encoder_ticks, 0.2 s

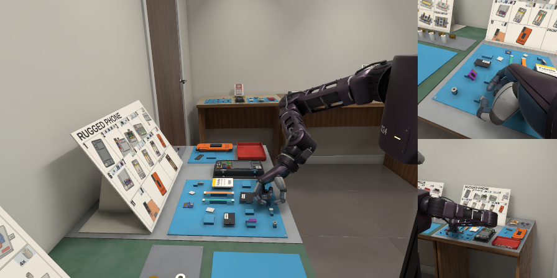R joints 66 42 -104 131 10 -57 121, 388 21 19, -4 57 -82, 100 6 -1, 8, tips 14 24 91, 15 55 92, 5 36 62, -8 34 55, -18 33 50. Torso joints 616. Base. Camera 432 606 411, 18 -93 -32, -98 -18 -4
2799,2531,869,3543,2167,1404,3419,8,14,24,91,15,55,92,5,36,62,-8,34,55,-18,33,50,616,0,0,2048

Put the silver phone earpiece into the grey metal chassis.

2791,2532,866,3532,2162,1420,3415,8,14,24,91,15,55,92,5,36,62,-8,34,56,-18,33,50,616,0,0,2048
